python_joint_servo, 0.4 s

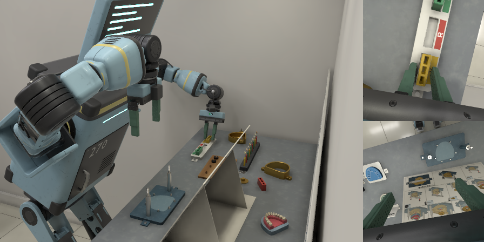R joints 152 37 -85 116 -51 100 -96, 339 -135 334, 0 0 -100, 0 100 0, 110. L joints 96 104 -87 107 -70 74 -93, 305 529 33, 0 -34 -94, -100 -1 0, 26. Torso joints 423. Base. Camera 795 -964 693, -36 86 -35, 92 39 0
right.servo_j([2.655, 0.652, -1.489, 2.024, -0.888, 1.746, -1.683])
right.gripper.move(0.110)
left.servo_j([1.668, 1.822, -1.518, 1.865, -1.213, 1.285, -1.616])
left.gripper.move(0.026)
torso.move(0.423)
base.move(0.000, 0.000, 0.000)

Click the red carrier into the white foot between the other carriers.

right.servo_j([2.653, 0.653, -1.490, 2.026, -0.889, 1.744, -1.683])
left.servo_j([1.712, 1.835, -1.471, 1.885, -1.206, 1.364, -1.572])
left.gripper.move(0.034)
